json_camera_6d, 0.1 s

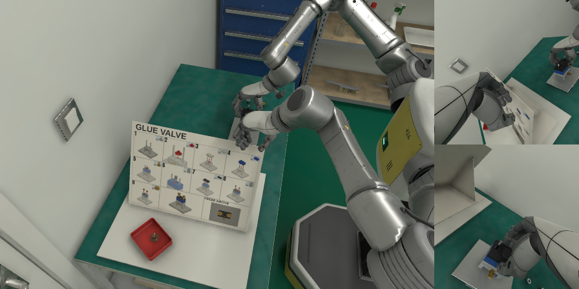R 116 -117 1192, -6 71 70, -97 -19 12, 40, tips 14 21 134, 25 77 136, 7 78 135, -11 77 132. L 104 -1 848, -2 65 76, 86 41 -32, 24, tips 15 -30 134, 25 -71 135, 6 -71 135, -11 -72 131. Base. Camera 963, 2 -64 -77
{"right": {"position": [0.116, -0.117, 1.192], "rotation": [-0.220, 0.676, -0.703, -0.974, -0.194, 0.118], "gripper": 0.040, "thumb": [0.014, 0.021, 0.134], "index": [0.025, 0.077, 0.136], "middle": [0.007, 0.078, 0.135], "ring": [-0.011, 0.077, 0.132]}, "left": {"position": [0.104, -0.001, 0.848], "rotation": [0.518, -0.645, 0.562, 0.855, 0.408, -0.320], "gripper": 0.024, "thumb": [0.015, -0.030, 0.134], "index": [0.025, -0.071, 0.135], "middle": [0.006, -0.071, 0.135], "ring": [-0.011, -0.072, 0.131]}, "base": [0.000, 0.000, 0.000]}

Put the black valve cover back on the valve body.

{"right": {"position": [0.116, -0.117, 1.192], "rotation": [-0.220, 0.676, -0.703, -0.974, -0.194, 0.118], "gripper": 0.042, "thumb": [0.014, 0.020, 0.134], "index": [0.025, 0.078, 0.136], "middle": [0.007, 0.080, 0.135], "ring": [-0.011, 0.078, 0.132]}, "left": {"position": [0.104, -0.001, 0.848], "rotation": [0.518, -0.645, 0.562, 0.855, 0.408, -0.319], "gripper": 0.024, "thumb": [0.016, -0.030, 0.134], "index": [0.025, -0.071, 0.135], "middle": [0.006, -0.071, 0.135], "ring": [-0.011, -0.072, 0.131]}, "base": [0.000, 0.000, 0.000]}
